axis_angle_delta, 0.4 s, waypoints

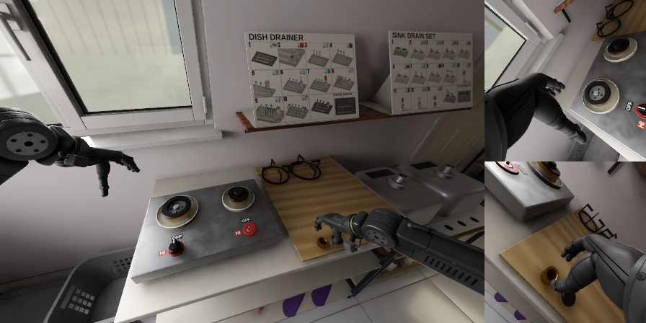R 518 -185 847, 1 1 -100, 80 60 2, 45, tips 13 10 105, 20 68 105, 6 68 105, -9 34 55, -18 33 50. L 386 416 1087, 0 0 -100, -100 0 0, 81, tips 13 10 103, 18 -89 104, 3 -90 105, -11 -90 102, -24 -88 86. Base. Camera 138 21 1373, 81 19 -56, 23 -97 0

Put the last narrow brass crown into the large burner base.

right position: 0.0 -0.2 -3.7; rotation: 0.60 0.29 0.75 0.6; gripper: 4.5; thumb: 0.0 0.0 0.0; index: 0.0 0.0 0.0; middle: 0.0 -0.1 0.0; ring: 0.0 0.0 0.0; little: 0.0 0.0 0.0
left position: 0.0 0.0 0.0
base: 0.0 0.0 0.0
